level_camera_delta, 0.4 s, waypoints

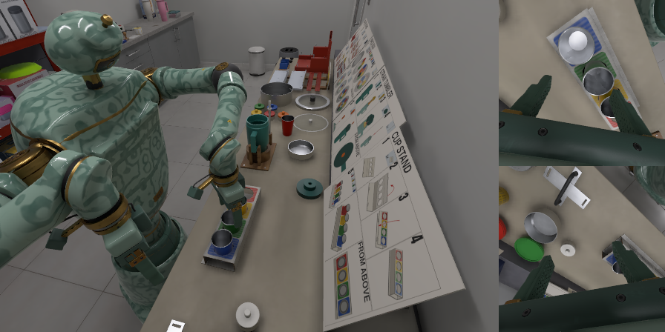R -215 447 263, 21 98 -6, -58 17 80, 82. L -79 539 459, 1 100 0, -48 0 88, 82. Base. Camera 698, -3 64 77, 100 5 0

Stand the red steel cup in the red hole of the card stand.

R500500500500500500500 L591496618500507501500
